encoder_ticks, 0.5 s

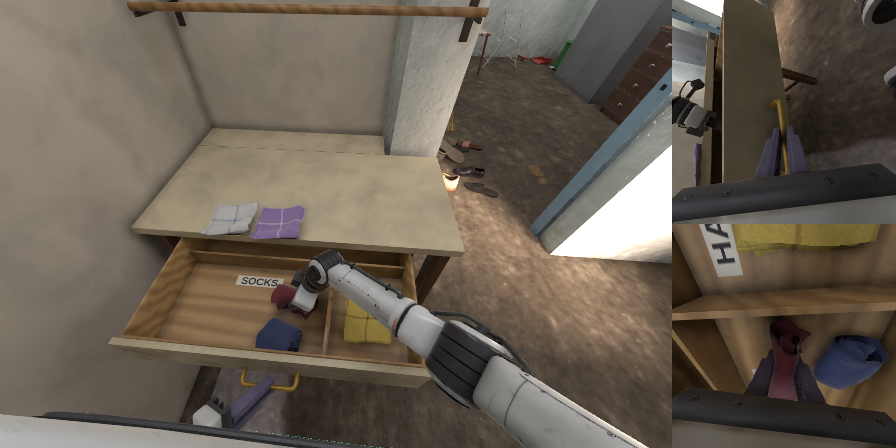R joints 39 -13 -63 40 45 -53 -35, 456 158 649, 8 40 -91, -98 20 0, 32. L joints -23 52 -59 102 -92 -33 48, 237 177 658, 72 -42 -55, -61 -1 -79, 11. Torso joints 389. Base. Head 6 49. Camera 148 8 1355, 66 7 -75, 10 -100 0
2496,1901,1328,2509,2557,1449,1652,32,1783,2642,1375,3211,1006,1677,2594,11,389,0,0,2048,2113,2602

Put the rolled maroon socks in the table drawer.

2495,1899,1327,2505,2555,1452,1652,38,1777,2649,1372,3212,996,1671,2602,0,389,0,0,2048,2113,2602
